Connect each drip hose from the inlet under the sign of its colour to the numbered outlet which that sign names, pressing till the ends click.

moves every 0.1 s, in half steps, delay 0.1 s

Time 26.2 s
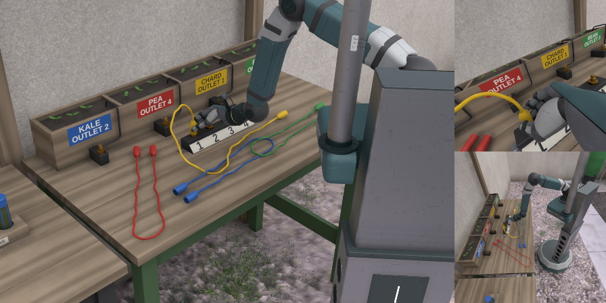C532 R477710633416553492498512599016t514531623i523561626m505563626e546597592

Rt500496500i500504500m501504500
Rt501494500i499509499m501507499
Rt501493500i498508499m500507499
Rt501496501i498505500m499503500
Rt501499501i499501500
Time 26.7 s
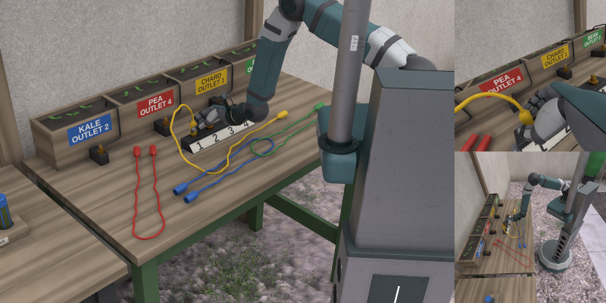C532 R477710633416553492498512599032t515524623i522570625m505571625e546597592

R512490501500502500500i499499500
R528476502
R535454489503500497500
R532432468506494493500
R520416447509486488500
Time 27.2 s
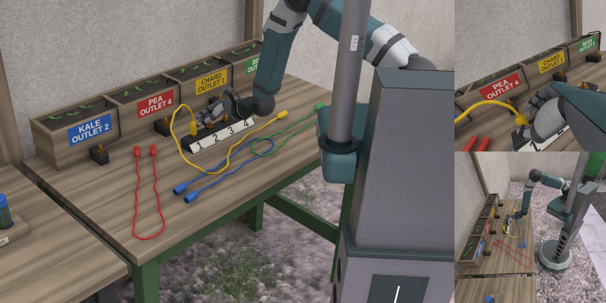C532 R483703631417555493498511599031t515523624i521570625m504570626e548591591

R507408432512480484500t500499500i500501500m500501500
R500414416514472481500
R497430401517468479500
R495450390519462480500i500501500
R493470382521458480500t500499500i500501500m500501500
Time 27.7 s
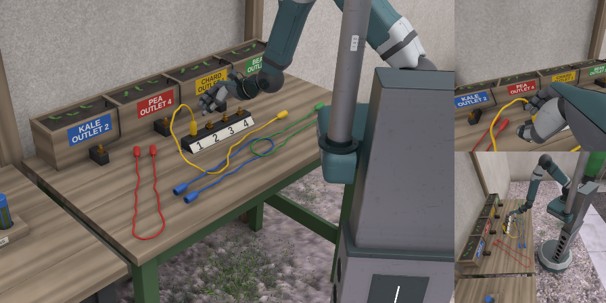C532 R485682610429569483476500597033t515523624i521571625m504571626e558568576

R492488377521456480500
R492502376521454480500i500501500
R495526384520456482500t500499500m500501500
R494554396520460484500
R495584421515468487500
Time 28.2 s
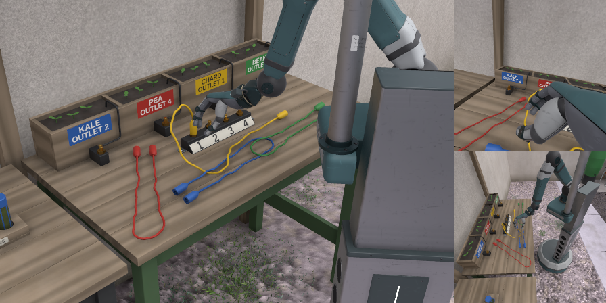C532 R486684580452584475440489579035t515522624i521572625m504572626e559561563

R495602450510478492500
R496600472507488495500
R499584484505492497500
R503562488
R501542494502498500500
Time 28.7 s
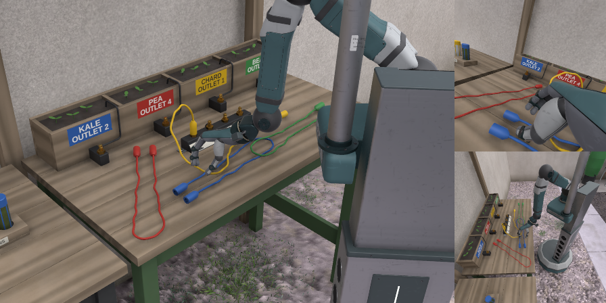C532 R485708570461589476428487568036t515521624i521572625m504573626e542578562

R500524498502498500500
R500510500
hold
hold
R493506486503494497500
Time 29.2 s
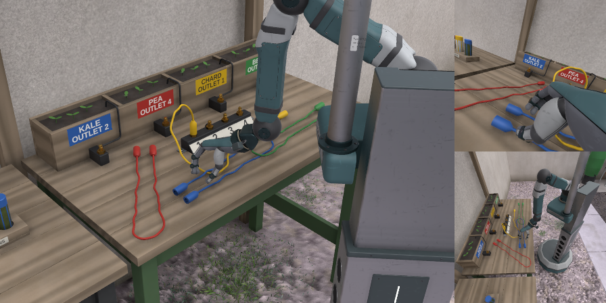C532 R485713570461589476427486567036t515521624i521572625m504573626e538584563

R486516470505488495500
R482524461506484493500
R480530459506484493500
R483532468503488495500
R488532479502492498500
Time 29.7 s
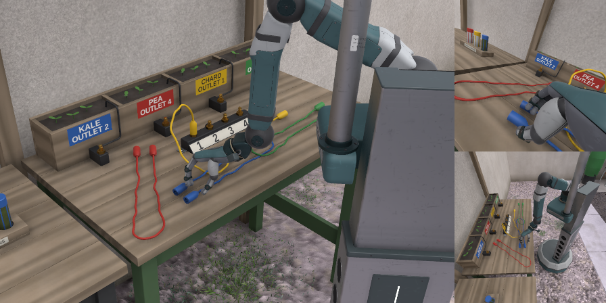C532 R481718562469592476419487558036t515521624i521572625m504573626e535587559

R492524490
R495516495
R494506499
R493502505
R492500507
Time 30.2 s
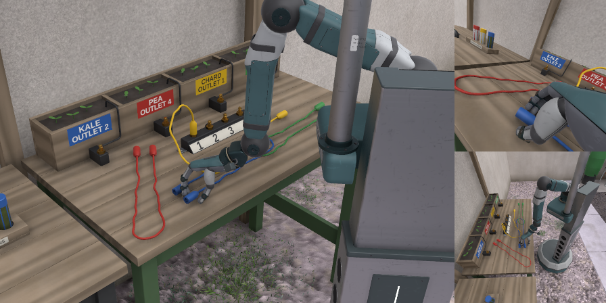C532 R479723560469592476418487556036t515521624i521572625m504573626e532592557

R490500506500502500500
hold
hold
R503502497
R508502493
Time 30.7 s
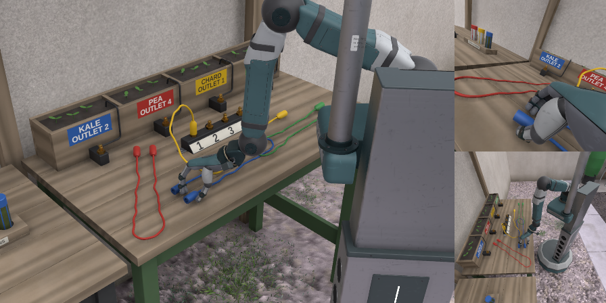C532 R478723561469592476418487556035t515521624i521572625m504572625e532592558

R505504495
R503502497500500500500
R500502498
Rt500505500i500495500m500495500
hold
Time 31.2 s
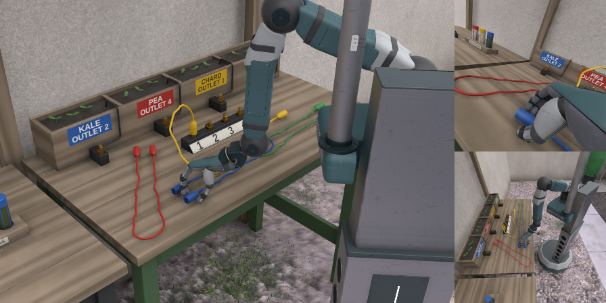C532 R479723560469592476418487556035t515522624i521572625m504572626e532593558

Ri500495500m500494500
Rt500504500i500495500m500494500
Rt499504500i500495500m500495500
Ri500495500m500494500
Rt499504500i500501500m500494500
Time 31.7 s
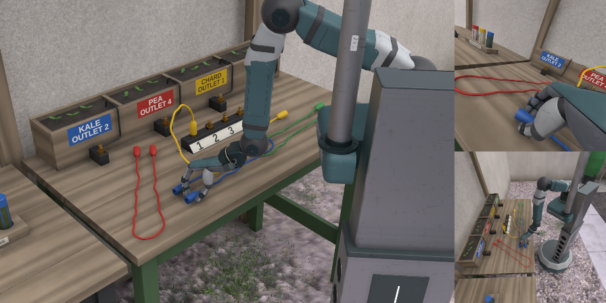C532 R479723560469592476418487556021t515528624i521564626m504563626e532593558

Rt500506499i500495499m500497499
Rt502523492i499484494m500493496
Rt504537482i499475489m500488493
Rt505541478i499473487m500485492
Rt504535484i498476490m501486494
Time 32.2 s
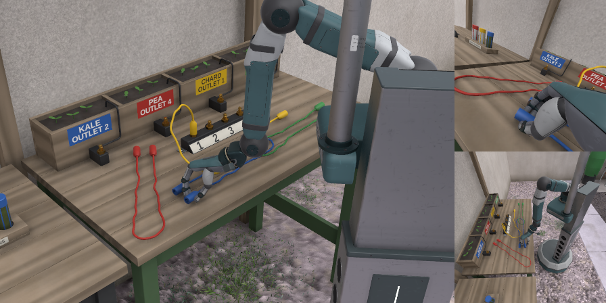C532 R479723560469592476418487556015t516531624i522562625m504562625e532593558

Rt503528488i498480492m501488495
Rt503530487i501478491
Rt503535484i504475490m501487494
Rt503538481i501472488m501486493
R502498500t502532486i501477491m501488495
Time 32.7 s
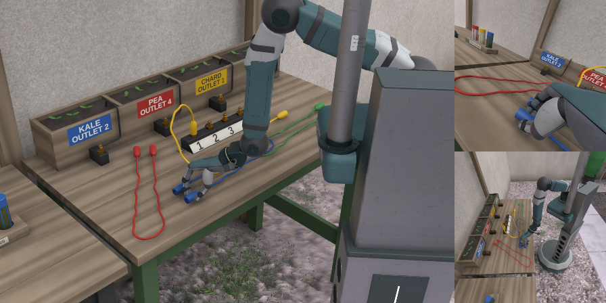C532 R479723560469592476418487556015t517532624i519563625m503561625e532593558

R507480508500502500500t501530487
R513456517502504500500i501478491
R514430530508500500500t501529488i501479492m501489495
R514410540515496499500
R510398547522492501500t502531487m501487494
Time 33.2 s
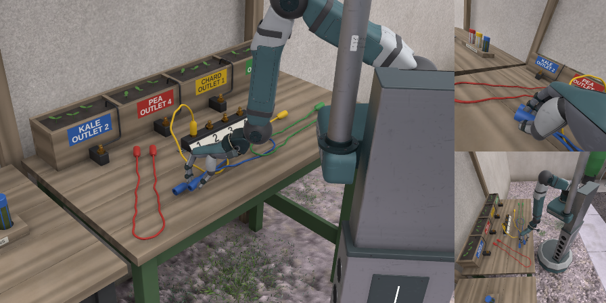C532 R481712565469593479418485556015t515531624i522562625m504562626e537584559

R509392553529488500500i499479491
R506388557531486499500t503535484i500477490m501486493
R506390559533486497500t504538481i499474488m500484492
R506398567538484496500t504535484i497478490m500486493
R508410577544484495500i492482492
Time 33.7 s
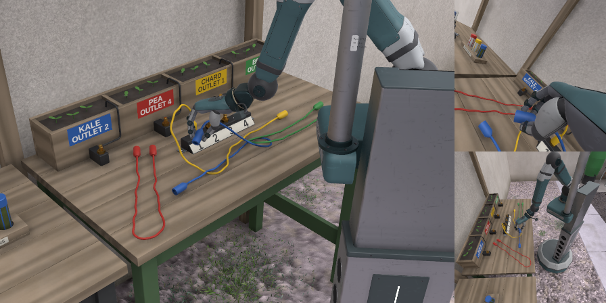C532 R483683580471596502413472540013t511531624i527558624m504562626e557562560

R509432590549482492500t508529488i495485494m501487494
R510456596554482489500i499483493
R509480598556482488500
R509494600556482486500i500481492
R511502601554484485500t505532486i499479491
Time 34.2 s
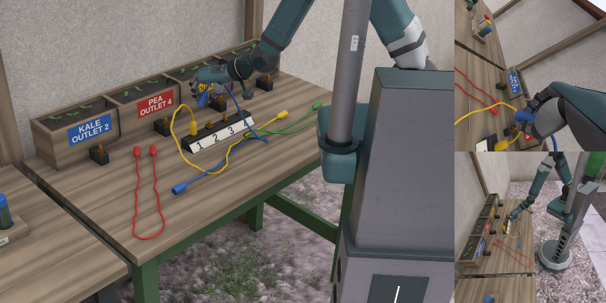C532 R485670606475587542406468509015t514531624i521561625m503560626e568556563

R511504601555486483500t505535483i499477489m502487493
R512510597555486481500t506539480i499474488m502486492
R510520594554486479500t506541479i499473487m501485492
R510544584552488479500
R509566572547488480500m500486493
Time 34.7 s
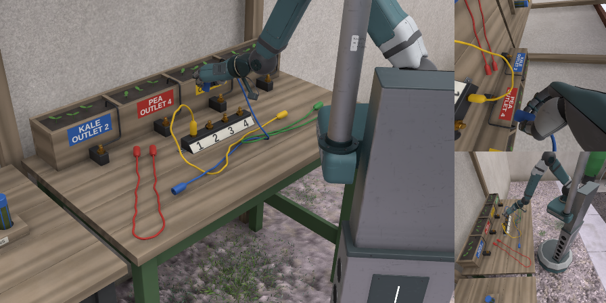C532 R488672633480561576402487485014t515531624i522561625m504560625e563563574

R506574548538490484500
R504572528527492489500
R504558511516494491500
R503538507510496494500t507538481i497475489
R503520503t506532486i498480492m501489495
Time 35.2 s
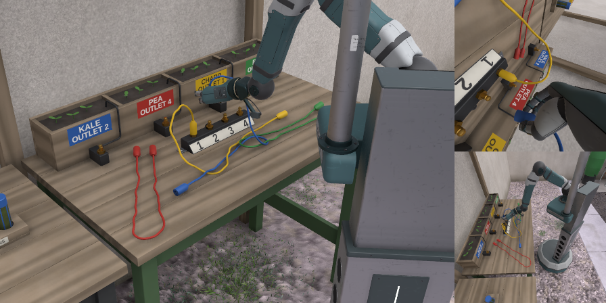C532 R489689643480541589403504476014t514531624i522561625m503560625e553579585

R502506500502500500500t505530487i497481492m501490495
hold
hold
hold
hold
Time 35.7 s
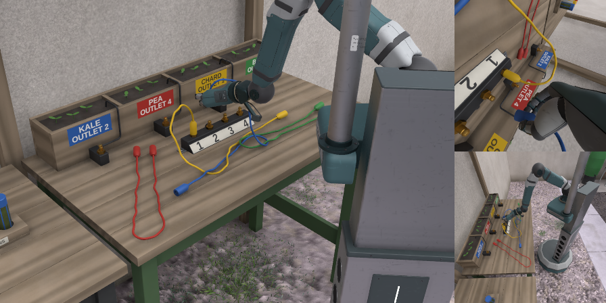C532 R489690643479540589403505476014t516531624i520562625m503560625e552582586

hold
hold
hold
hold
hold
R500506502494502501500
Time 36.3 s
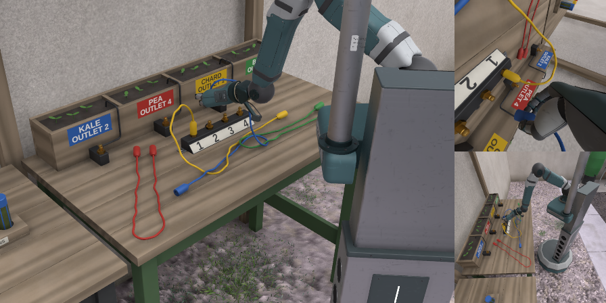C532 R489690643479540589403505476014t516532624i520562625m503560625e552582586

R502512502486506499500t503529488
R502516502478508499500
R500516502474510498500
R499518504473512500500
R497520503473512500500
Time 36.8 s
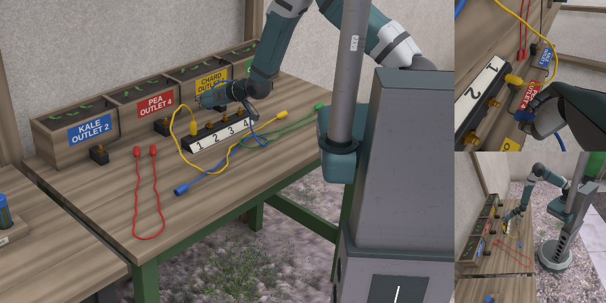C532 R489695644485555582402502482014t516531624i520562625m503560625e552581587

R498522502478510499500
R498522502482508500500
R500522500488506499500
R500520500t502529488i500479491m501491496
R500518500
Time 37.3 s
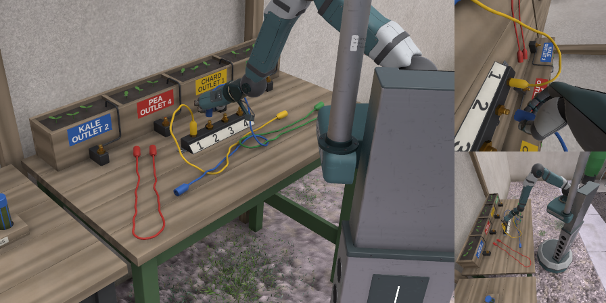C532 R489701644492568573401499489014t516531624i520562625m503560625e552583588

R500514500
R500514498
R500514498
R500514500
R500512500
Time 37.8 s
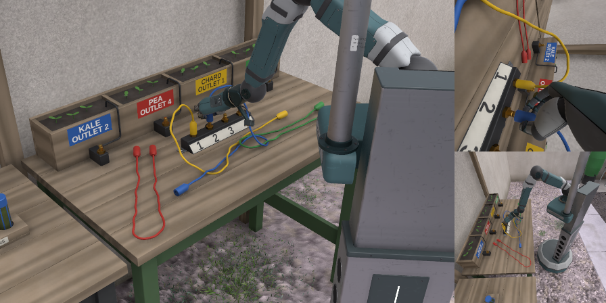C532 R489705644492568573401499489014t513531624i523561625m503560625e550586589

R502508500
hold
hold
Rt507533485i497477490m501488494
Rt507531486i497478490
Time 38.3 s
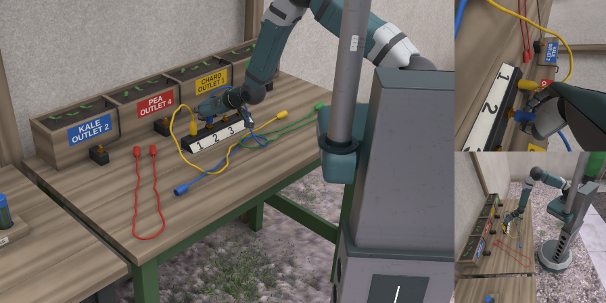C532 R489707644492568573401499489014t513532624i524561625m503561625e549588589

R502504498t507533485i494477489
R510512500501498496500t508533483i488474486m501488494
R514518503501498494500t510536480i490470484m502486493
R516524503500498492500t510535481
R518530504500498492500
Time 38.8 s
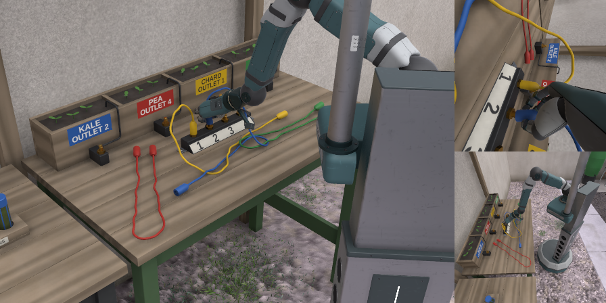C532 R489708644492567574401501488010t513536622i524564625m504559624e549588590

R521538505498500491500t507535481i496470486m501487493
R523546505498500489500
R527552506499498487500
R528552504t510531483
R524544503496500489500
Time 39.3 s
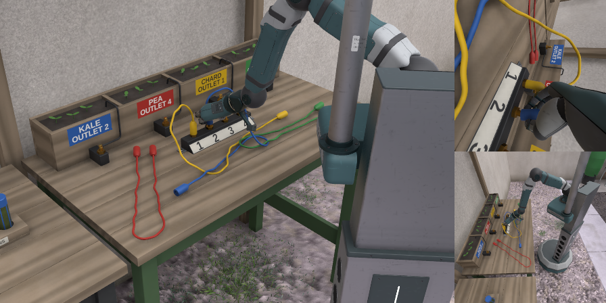C532 R490710644493566575401504487008t507541620i522567626m503562625e549590590

R520536502
R512528501496498491500
R504518501
R498512500
R498506500497498493500
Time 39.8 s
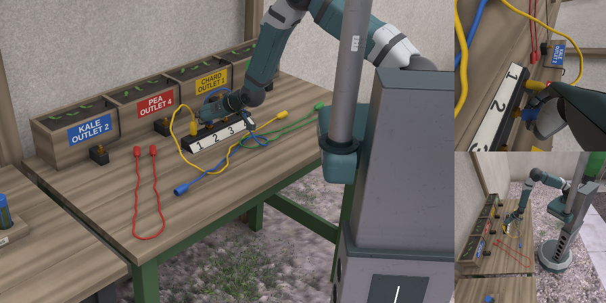C532 R489710644493567574401506486008t507540620i522566626m504561625e549590590

R500508500
R500508498
hold
hold
R500500500500500500500 B500500500
hold
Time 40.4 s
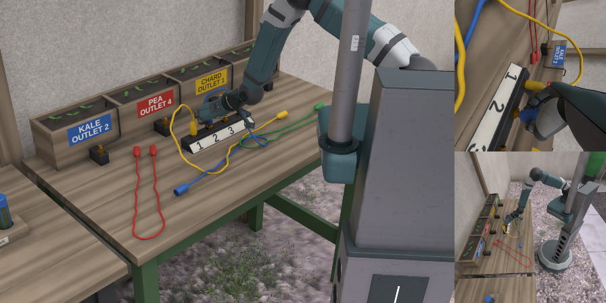C532 R489710644494567574401507485008t508539620i522565626m504560625e549589590

R498502500t511532483m500487494
hold
R500500500500500500500
hold
hold
hold
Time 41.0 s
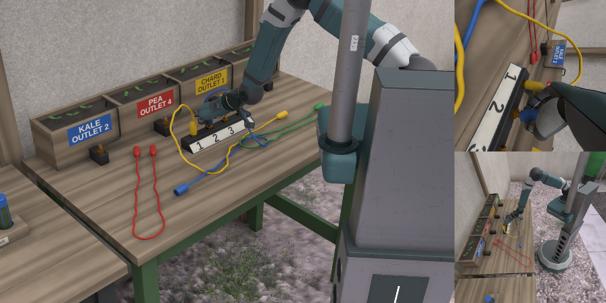C532 R489710644494568573401507486008t508539621i522564626m503559625e549589590

Rt509527488i498475490m502490495
Rt503511496i499490497m501496498
Rt500499500i499501500m500501500
Rt500497500i498504500m499503500
Rt500495500i499505500m499504500
Rt504490502i499506500m500509500
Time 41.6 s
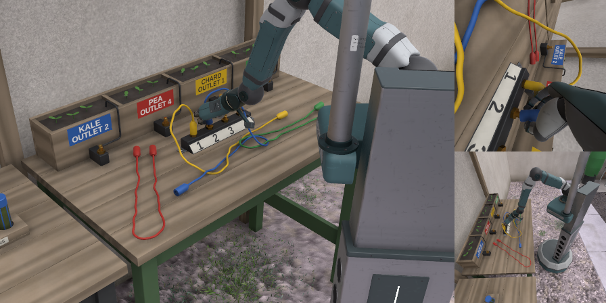C532 R489710644494568573401507486012t507536621i523567626m503561625e549589590

Rt506490503i498504500m501508500
Rt506493503i499499500m501505500
Rm501501500
R500496500496502501500t502499501
R500492500489506502500
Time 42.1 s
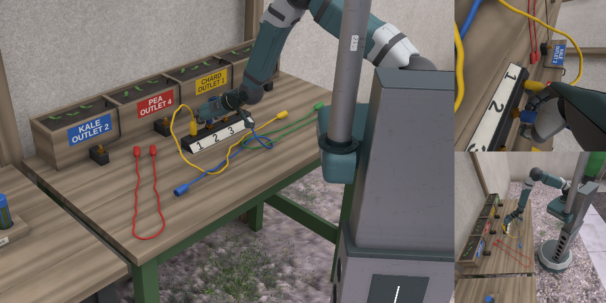C532 R489710644494568573401507486029t513526624i521570626m503569625e549589590

R498486500485512503500t501499500
R498482500479514504500
R496480501476518505500
R496480501476520505500t501500500
R496482501479518504500
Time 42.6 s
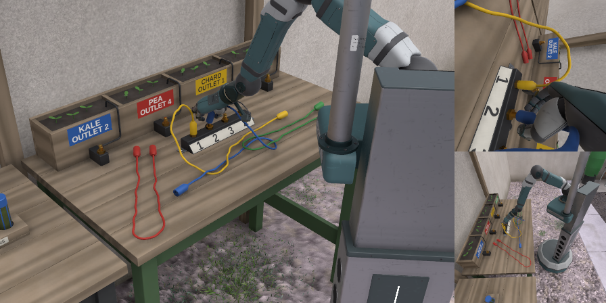C532 R489707644500578563400503496029t515525624i521569626m504569625e551585589

R498486500483514502500
R498488500487510503500
R498492500491508502500
R500496500
hold
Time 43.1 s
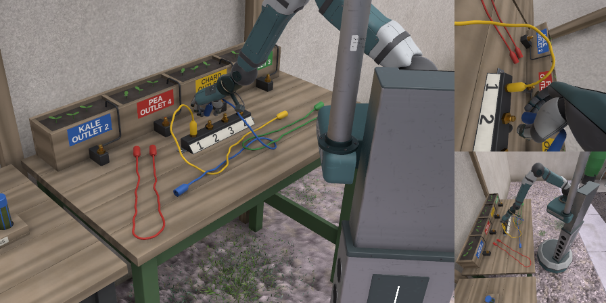C532 R488703643504586550400500508029t515525624i521569626m504569625e552582588

hold
Rt500505500i500494500m500495500
hold
Ri500493500m500495500
Rt500504500i500493500m500494500
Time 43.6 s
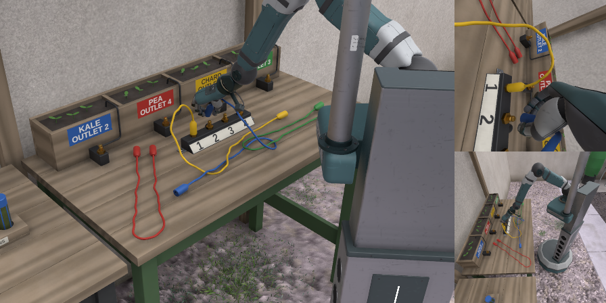C532 R488703643504586550400500509021t515529624i521564626m504565626e553582588

Rt500504500i500493500m500494500
Rt500499500i500493499m501499499
Rt501515496i499488496m501493497
Rt503532487i498479490m501488494
Rt504537483i498477488m500486494
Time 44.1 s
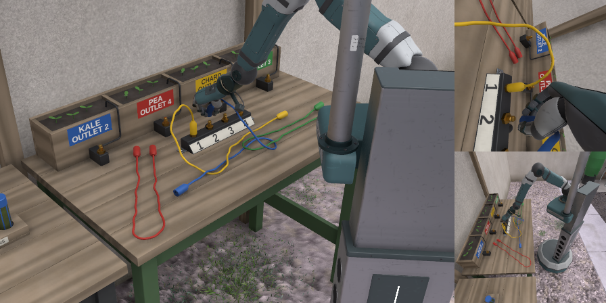C532 R488703643504586550400500509011t516531624i521555625m504562625e553582588

Rt503530487i498483491m500488495
Ri499487494m501487495
Ri499492496m502486495
Rt502524489
Ri500490495
